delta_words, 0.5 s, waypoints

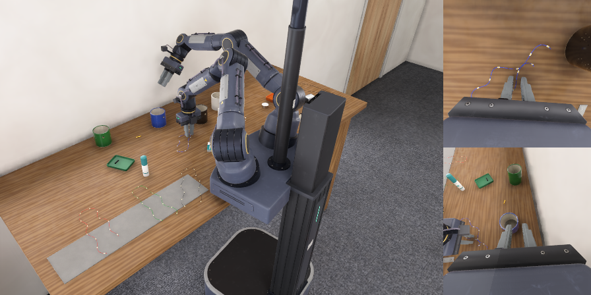R -281 817 1589, -50 74 -44, -67 0 75, 22. L -146 993 1415, -2 100 1, 78 0 63, 16. Base. Camera 1011, 1 61 80, 100 -1 0

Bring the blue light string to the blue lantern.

R right 0 L left 1 up 30 away 1 B500500500
